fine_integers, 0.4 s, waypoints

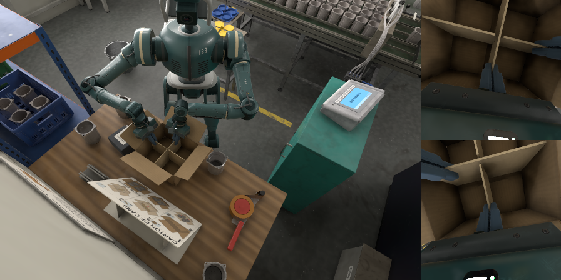R 412 -176 102, 23 31 -92, 82 -57 1, 2. L 410 -73 102, 27 -19 -94, -57 -82 0, 2. Base. Camera 1010 45 1099, -52 5 -85, 2 100 4
41156,-17587,10210,-25865,-13651,-5223,198,41018,-7256,10192,28597,-9032,4862,197,0,0,0

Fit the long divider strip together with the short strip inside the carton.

41152,-17592,10109,-25790,-13600,-5242,2398,41026,-7218,10067,28551,-9015,4761,2397,-21,5,-1
